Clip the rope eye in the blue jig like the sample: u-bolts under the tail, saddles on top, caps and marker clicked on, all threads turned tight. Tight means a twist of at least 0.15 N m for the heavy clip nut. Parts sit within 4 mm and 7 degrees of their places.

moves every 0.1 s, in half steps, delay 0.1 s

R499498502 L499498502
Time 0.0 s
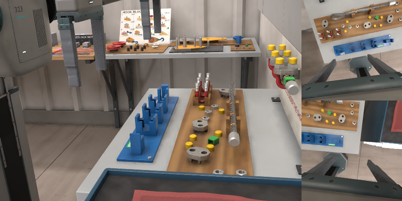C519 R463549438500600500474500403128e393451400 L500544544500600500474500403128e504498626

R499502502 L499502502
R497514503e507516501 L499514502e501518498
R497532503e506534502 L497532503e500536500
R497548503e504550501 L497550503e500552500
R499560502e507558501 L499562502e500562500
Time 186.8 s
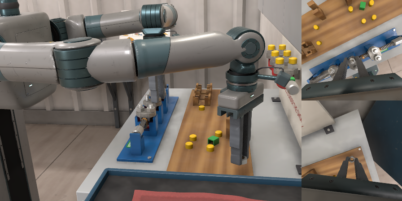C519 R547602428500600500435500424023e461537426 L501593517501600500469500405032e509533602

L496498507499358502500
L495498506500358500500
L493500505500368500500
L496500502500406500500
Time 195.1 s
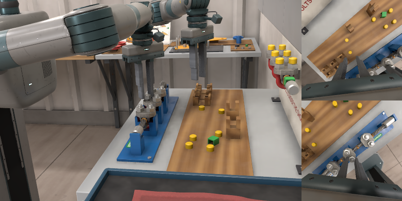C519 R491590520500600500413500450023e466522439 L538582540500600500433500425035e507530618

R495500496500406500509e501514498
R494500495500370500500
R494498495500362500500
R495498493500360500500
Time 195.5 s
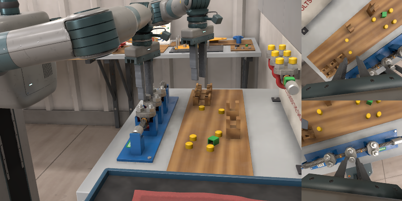C519 R491590520500600500450500413032e466524439 L538583540500600500434500425035e507530618

R497498495500360500500
R498498493500358500500e501518496
R499498494500366500500
R499498494498406499500
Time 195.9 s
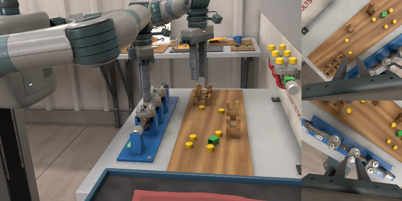C519 R491590519500600500540500409032e467528438 L538582540500600500433500425035e507530618

R498500499498458499468
R497498500498530499500
R497498503500588500500
R496500505500624500500
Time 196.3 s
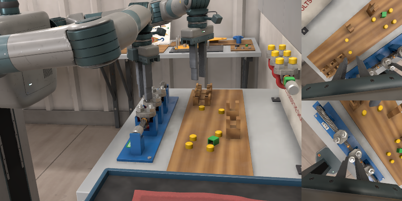C519 R491590519500600500540500408026e467529438 L538582540500600500433500425035e507530618

R498500506500638500500
R499500504500640500500e499480504
R499500504500642500500
R502500504500640500500
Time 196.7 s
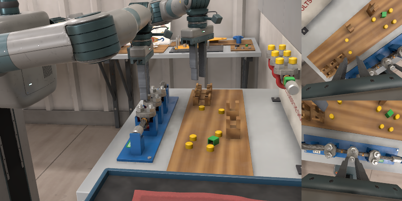C519 R491591520500600500460500408026e467525439 L538582540500600500433500425035e507530618

R503500503500634500500
R502500501500594500500
R500500500500542500510
R497498497500470500506
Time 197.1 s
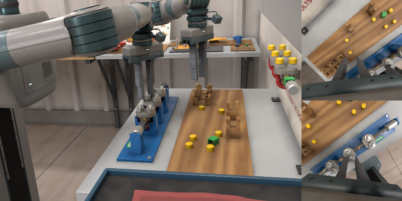C519 R491591520500600500415500448036e467523439 L538582540500600500433500425035e507530618

R495498496500412500500e501512498
R494498495500376500500
R494498495500362500500
R495498493500360500500
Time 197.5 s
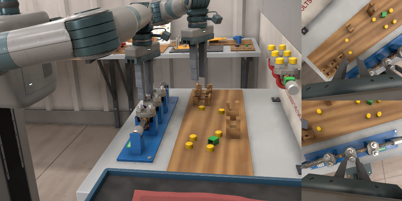C519 R491591520500600500451500413032e467524439 L538582540500600500433500425035e507530618

R498498493500360500500
R498498493500360500500e501520496
R499500494500368500500
R498498496500406500500
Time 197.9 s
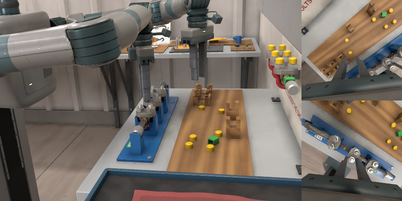C519 R491591519500600500531500405032e467528438 L538582540500600500433500425035e507530618

R498498499498458499468
R497498500498530499500
R496498502498586499500
R496498505500624500500e499484502
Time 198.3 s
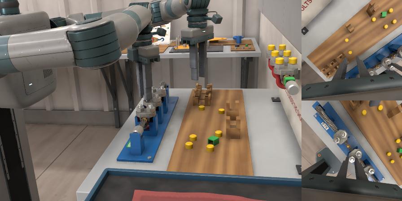C519 R491591519500600500540500408023e467529438 L538582540500600500433500425035e507530618

R496498505500638500500
R499498504500640500500
R499500504500640500500
R502498504500640500500e499478507
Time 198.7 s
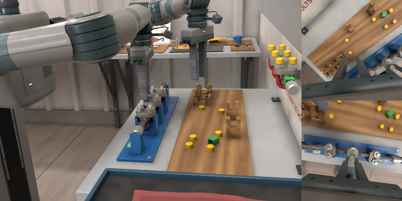C519 R491591520500600500460500408023e467526438 L538582540500600500433500425035e507530618

R502498504500634500500
R502498501500596500500
R500498500500542500510
R497498497500470500509
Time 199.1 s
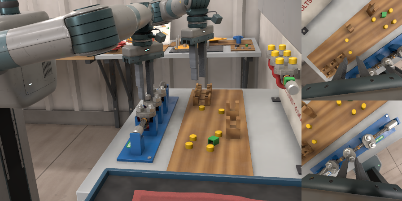C519 R491591520500600500415500448031e466523439 L538582540500600500433500425035e507530618

R495498496500412500500
R494500495500376500500
R494498495500364500500
R495500493500360500500e501520496
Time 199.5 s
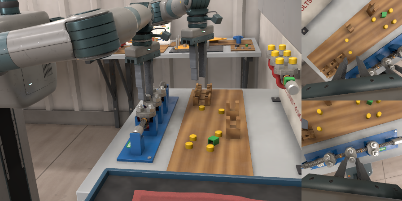C519 R491591520500600500451500413032e467525439 L538582540500600500433500425035e507530618

R495498493500360500500
R498498493500358500500
R499498494500366500500
R501500496498406499500
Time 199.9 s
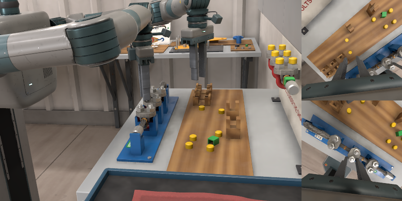C519 R491591519500600500540500409032e467529438 L538582540500600500433500425035e507530618

R500498497498458499468
R497498500498530499500
R495498503500588500500
R495498506500624500500e499482502
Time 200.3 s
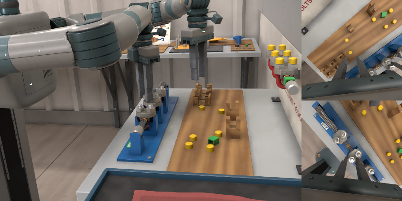C519 R491591519500600499539499408032e467529438 L538582540500600500433500425035e507530618

R498498506500636500500e499478504
R498498506500640500500
R499498504501642498500
R502498504501642498500
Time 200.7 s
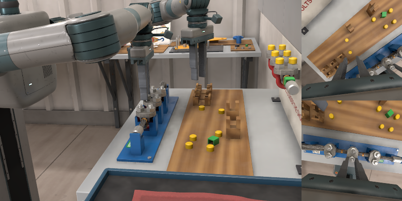C519 R491591520500600500460500409023e467525439 L538582540500600500433500425035e507530618

R502498504500632500500
R502498501500594500500
hold
hold
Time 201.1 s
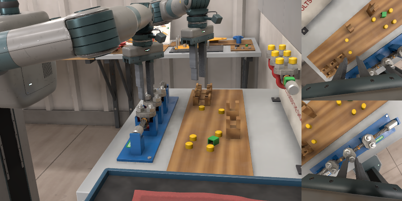C519 R491591520500600500415500448023e467524439 L538582540500600500433500425035e507530618

R498498499500504500500
hold
hold
R497498497500454500510e500502500
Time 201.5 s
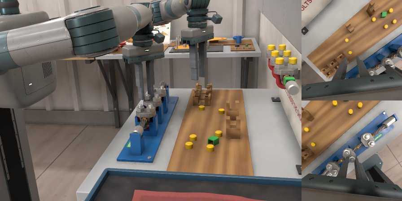C519 R491591520500600500414500450023e467524439 L538582540500600500433500425035e507530618

R495498496500406500509
R494498495500372500500
R494498495500362500500
R495498493500360500500
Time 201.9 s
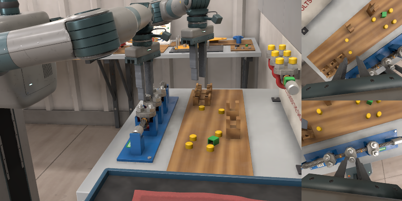C519 R491591520500600500460500408032e467526439 L538582540500600500433500425035e507530618

R495500493500360500500e501522493
R498498493500360500500e501518496
R499500494500366500500
R500500497500404500500
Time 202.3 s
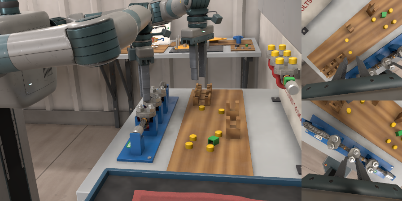C519 R491591519500600500540500408032e467529438 L538582540500600500433500425035e507530618

R498498499500458500468
R497498500500530500500
R496498502498588499500
R496498505498624499500
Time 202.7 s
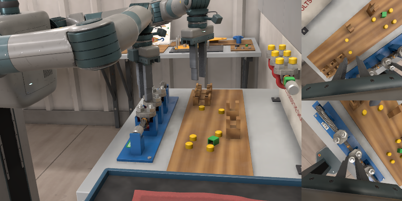C519 R491591519500600500540500408026e467529438 L538582540500600500433500425035e507530618

R496498505498638499500e499480504
R499498504500640500500
R499498504500642500500
R502498504500642500500
